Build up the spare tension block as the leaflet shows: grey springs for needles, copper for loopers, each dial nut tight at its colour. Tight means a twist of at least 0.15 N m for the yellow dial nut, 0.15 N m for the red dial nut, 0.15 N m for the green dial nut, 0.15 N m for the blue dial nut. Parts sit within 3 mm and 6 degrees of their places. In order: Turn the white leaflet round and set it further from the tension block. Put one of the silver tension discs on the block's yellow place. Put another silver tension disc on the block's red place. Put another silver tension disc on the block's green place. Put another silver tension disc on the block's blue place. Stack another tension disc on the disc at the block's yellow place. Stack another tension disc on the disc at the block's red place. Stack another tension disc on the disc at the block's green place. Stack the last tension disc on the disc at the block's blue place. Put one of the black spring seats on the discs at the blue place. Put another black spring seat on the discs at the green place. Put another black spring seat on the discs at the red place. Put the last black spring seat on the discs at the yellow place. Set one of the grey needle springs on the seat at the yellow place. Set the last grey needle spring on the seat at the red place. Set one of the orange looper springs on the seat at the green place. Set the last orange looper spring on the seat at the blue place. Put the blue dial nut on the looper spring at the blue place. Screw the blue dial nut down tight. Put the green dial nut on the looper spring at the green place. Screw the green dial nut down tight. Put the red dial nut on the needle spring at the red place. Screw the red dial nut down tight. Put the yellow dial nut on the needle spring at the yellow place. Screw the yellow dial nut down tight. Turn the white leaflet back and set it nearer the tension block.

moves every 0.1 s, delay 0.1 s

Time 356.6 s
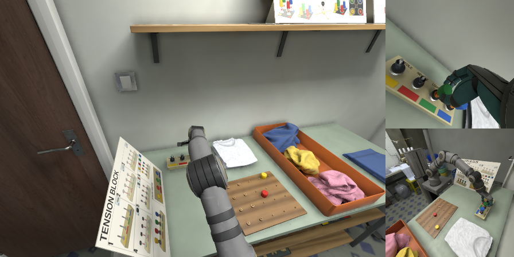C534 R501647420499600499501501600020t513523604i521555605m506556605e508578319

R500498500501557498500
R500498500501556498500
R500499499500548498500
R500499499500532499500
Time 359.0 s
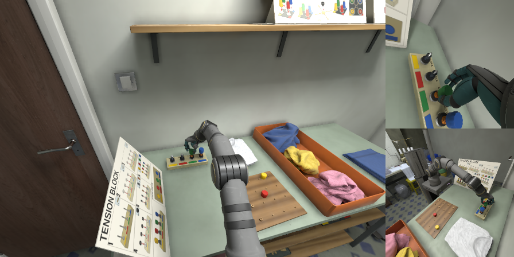C534 R500647420502600500424501566029t513519604i521560606m505560606e527585328

R502499499
hold
hold
R501500500500499500500t500501500i500498500m500497500
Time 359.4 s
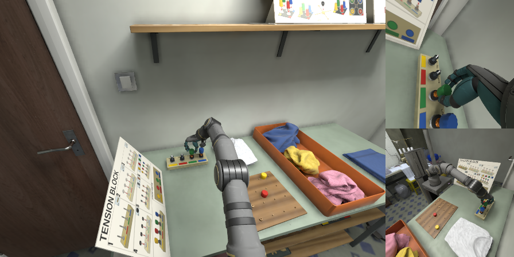C534 R501646420500600500414500551029t513519604i520560606m505560606e529591331

R501500500500498500500t500505500i500494500m500494500
Rm500494500
R501499500500497500500t500501500i500494499
R501499500500497500500t500503499i500498499m500497498
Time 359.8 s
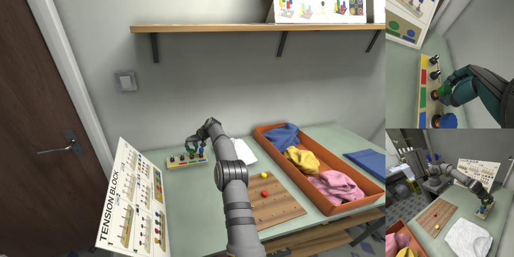C534 R501646420500600500413500550023t513521605i520556606m505557606e529592331

R501500500500500500500t500510498i499496499m500494498
R500500500500515500500t501516496i499493498m500492497
R500499500500533500500t501517496i499492498m499491497
R500499499500547500500t501517495i499491497
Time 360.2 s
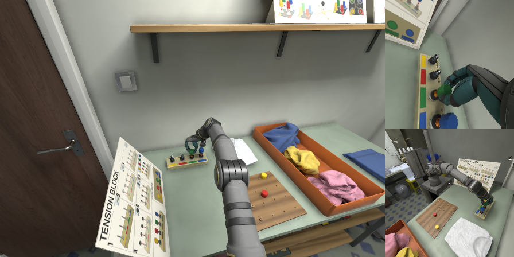C534 R501647420500600500414500551021t513521604i520555605m506556606e529592331

R501500499500554500500i499492498
R501500499500557500500
R501500499500557500500
R501500500500557500500
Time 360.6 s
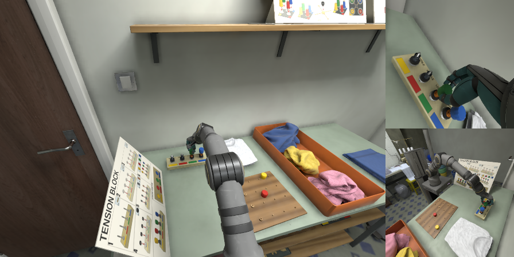C534 R501647420500600499462501593020t512523604i521555605m505556606e521578323

R501500500501556500500m500490496
R501499500501557499500
R500499500501558499500
R500498500501558499500
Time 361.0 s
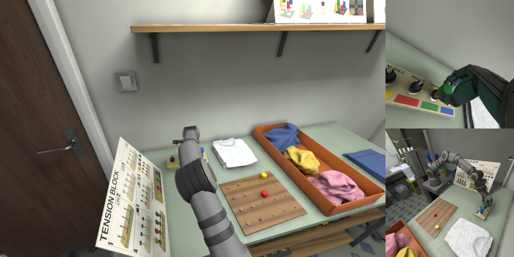C534 R502647420499600499525501597020t513523604i521555606m505556605e504580318

R500498500501557499500
R500499500501547498500
R500499499500531499500
R500499499500515499500
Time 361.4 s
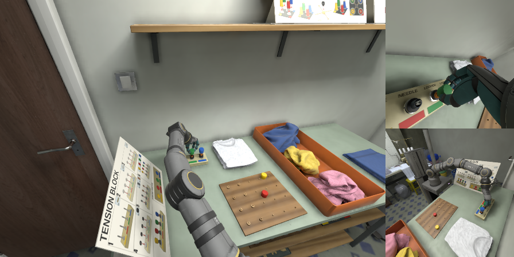C534 R502647420500600500575500566020t513522604i521554605m505555605e497595322

hold
hold
hold
R500499499500499500500t502513497i498493498m500493498
R500499499500495500500t501505499i499497499m500497499
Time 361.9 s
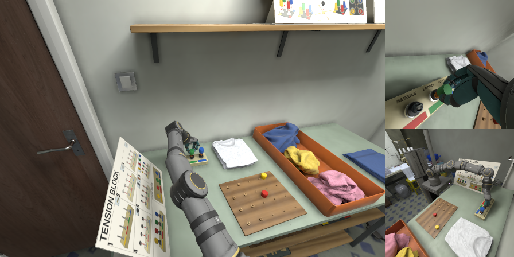C534 R501647420500600500580500560020t513522604i521555605m505555605e499600325

R501499499500480500500t500499500i500501500m500501500
R501499499500464500500t500499500
R501499499500449500500t500499500i500502500m500502500e498452476
R501501499500440500500t499498500i500502500m500502500
